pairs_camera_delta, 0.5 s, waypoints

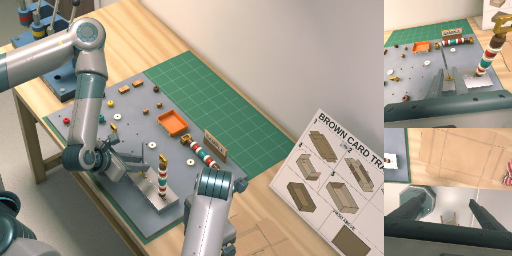R 31 292 1376, -6 68 74, 54 64 -54, 128. L -150 107 1767, 57 11 82, 61 61 -51, 26. Base. Camera 1480, 5 -67 -74

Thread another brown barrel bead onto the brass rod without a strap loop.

R: position x=+0 y=+0 z=+0 rotation rx=-0.1 ry=+0.0 rz=-0.1 | L: position x=-49 y=-23 z=-10 rotation rx=+0.0 ry=+0.3 rz=-0.1 | base forward=+0 left=+0 turn_left=+0.0
